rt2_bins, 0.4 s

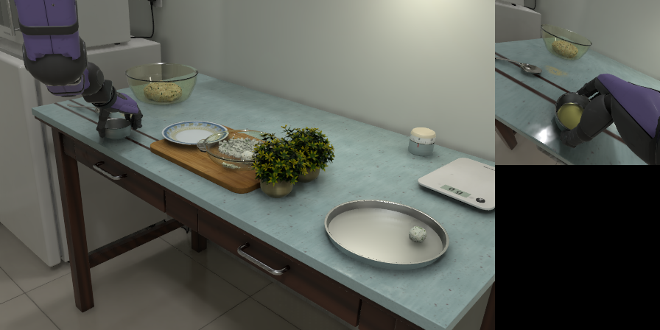R 462 -394 787, 35 -9 -93, 6 -99 12, 74, tips 15 1 123, 21 92 122, 4 90 123, -12 86 120, -28 88 105. Base. Camera -655 322 1272, 61 -68 -42, -73 -68 3

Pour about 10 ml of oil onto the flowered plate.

0 128 128 139 128 128 128 96 128 129 127 129 126 128 128 127 127 128 126 128 128 127 128 128 128 128
